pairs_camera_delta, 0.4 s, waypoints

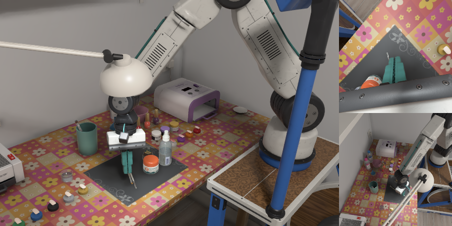R -132 175 1091, 0 96 27, -96 8 -27, 2. Camera 731, 4 -89 -46

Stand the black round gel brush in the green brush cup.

position x=-57 y=-122 z=-4 rotation rx=-22.0 ry=+11.4 rz=+8.4 grip=+1
